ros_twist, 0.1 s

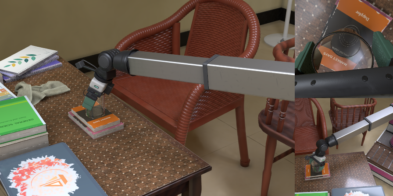R 988 -446 100, 41 -4 -91, -10 -100 0, 94. Camera 511 1097 952, 15 -87 -47, -98 -18 0

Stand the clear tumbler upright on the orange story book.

twist: {linear: {x: -0.029, y: 0.004, z: 0.066}, angular: {x: 0.00, y: 0.00, z: 0.00}}
gripper: {position: 0.094}
